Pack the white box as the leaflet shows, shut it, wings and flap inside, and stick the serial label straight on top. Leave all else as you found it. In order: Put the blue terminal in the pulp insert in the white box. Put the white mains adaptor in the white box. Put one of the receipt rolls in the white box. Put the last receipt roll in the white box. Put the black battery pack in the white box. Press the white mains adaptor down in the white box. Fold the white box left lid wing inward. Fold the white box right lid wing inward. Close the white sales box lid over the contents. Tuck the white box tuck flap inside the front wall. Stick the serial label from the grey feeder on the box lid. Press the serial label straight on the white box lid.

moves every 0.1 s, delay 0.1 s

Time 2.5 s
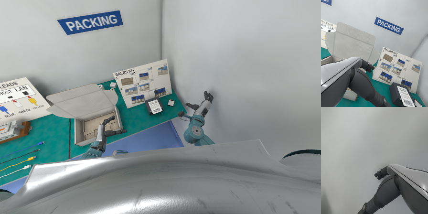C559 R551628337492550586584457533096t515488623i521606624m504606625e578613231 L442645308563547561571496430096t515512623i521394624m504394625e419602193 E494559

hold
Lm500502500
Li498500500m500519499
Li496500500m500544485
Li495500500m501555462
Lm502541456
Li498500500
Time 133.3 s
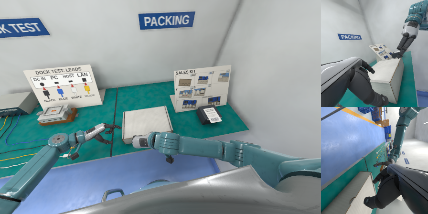C550 R477635311489577563402500482031t515515625i515580626m506543577e576608282 L437643319562578508451546426051t515498624i515408626m507456574e390599231 E488550

Rt501481499i505519498m498557538
Rt500486498i503511498m500550517
Rt500491498m500521502
Rm500510499
hold
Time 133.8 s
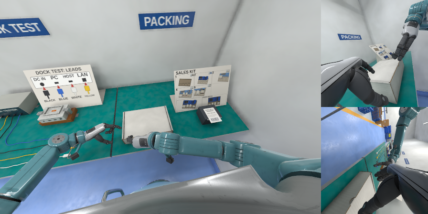C550 R477635311489577563402500482096t515490624i521605625m504602626e576608282 L437643319562578508451546426051t515498624i515408626m507456574e390599231 E488550

hold
R506497506499501503500t500505501i500495501m500493500 L502498499500495505500
R512494512498502505500t500511501i500489501m500488500 L504495497501489510500
R515494514498503506500t500512501i501490500m500488500 L502494494501487511500
R515494514498503506500t500512500i501494499m500488500 L497495493501487511500
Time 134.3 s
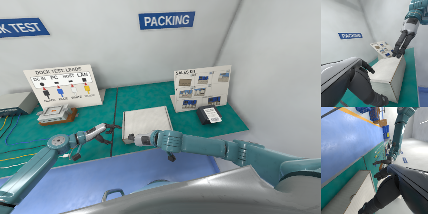C550 R479634314487577562401496484090t515493624i520598627m504599625e579606282 L438643319555583513454543423051t515498624i515408626m507456574e387597227 E488550

R515495514497502506500t500512500i500493499m500488500 L487496490503486510500
R515496514497502506500t500512500i500490500m500488500 L480495486505486508500
R516496514497502506500t500512500i500489500m500488500 L473494482506486506500
R517496514497502506500t500511500i500489500m500488500 L470494480507486504500
R518496514497502506500t500510500i500489500m500488500 L473494479507486504500
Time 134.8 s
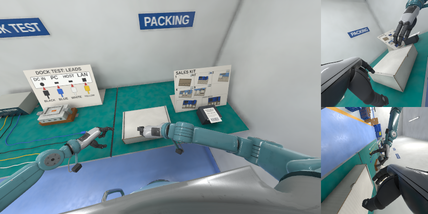C550 R487631321481579559402484489055t515512625i521583626m504581625e590602282 L429640313535589530468542415051t515498624i515408626m507456574e378585216 E488550

R518498514497502507500t500509500i500488500m500495500 L476494480507485505500
R517498513496501507500t500508500i500494500m500495500 L480494480506485506500
R517498513496501506500t500503500i500495500m500496500 L484494480505485507500
R517498514496501506500i500498500m500499500 L489494481504484508500
R517499513497501506500t500504499i500495499m500498499 L493495483504485508500
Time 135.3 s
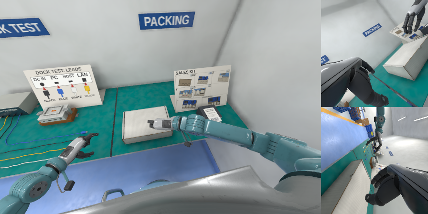C550 R496629328473579554404472493029t515525625i521570626m504569625e600594283 L416636303517586548486551415051t515498624i515408626m507456574e392591191 E488550

R511499508498501504500t500502500i500499500m500499500 L496497490502491505500
Rt500504499i500497499m500498499 L498499497
Rt500499500i500501500m500500501 L499501500500499500500
Rt500499500
hold
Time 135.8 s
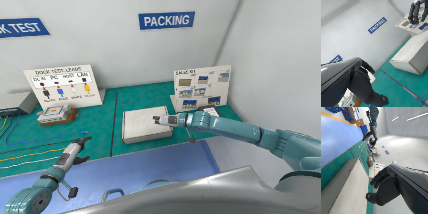C550 R501629331469580552406466495023t516528624i521566625m504567625e605590283 L414634298503585553494553415051t515498624i515408626m507456574e409597181 E488550

hold
Rm500500499
B499500496
B495501483
B489502465
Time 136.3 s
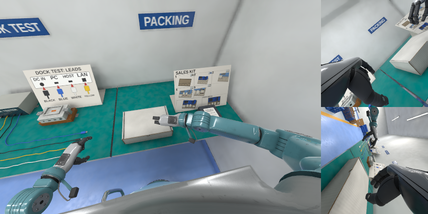C550 R501629331469580552406466495026t515526624i521567625m504568625e605590283 L414634298503585553495553415051t515498624i515408626m507456574e409598181 E488550

B485504450
B482504441
B481504438
B482504441
B485504449
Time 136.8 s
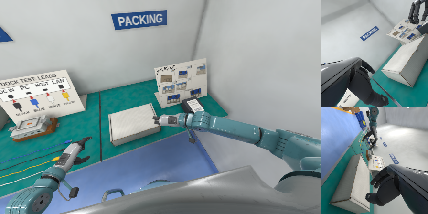C550 R501629331469580552406466495026t515526624i521567625m504568625e605590283 L414634298503585553495553415051t515498624i515408626m507456574e409598182 E488550

B489503463
B494502481
hold
hold
hold
